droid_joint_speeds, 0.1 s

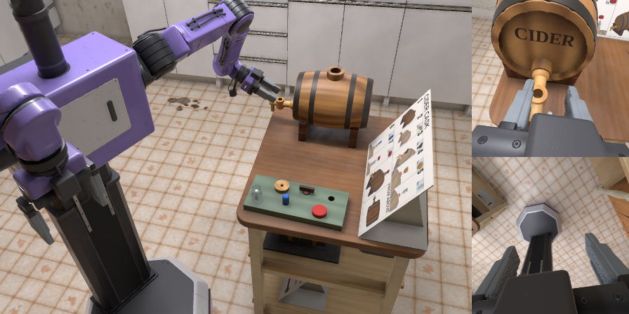R joints 150 50 63 115 -10 -117 97, 381 -184 536, 0 0 -100, 0 -100 0, 94. L joints 132 82 -74 84 -98 100 -8, 79 720 144, 78 38 -51, 42 -91 -4, 45. Torso joints 828. Base. Camera 934 -327 1098, -53 51 -68, 74 67 -7

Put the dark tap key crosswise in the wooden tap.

[0.01, -0.01, 0.00, 0.00, 0.01, 0.00, 0.01, 0.00, 0.13, -0.73, 0.02, 0.91, 0.03, -0.70, -0.67, 0.28, -0.003, 0.000, 0.000, 0.00]
